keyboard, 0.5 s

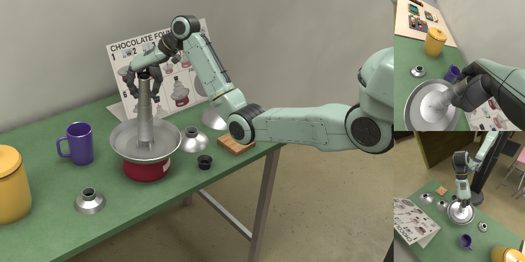R -130 807 1270, 0 100 -1, -99 0 12, 32, tips 20 31 148, 31 82 150, 8 82 150, -14 52 67. Camera 1128, 3 60 80, 100 -5 0

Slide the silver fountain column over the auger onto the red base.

> f33 s1 x14
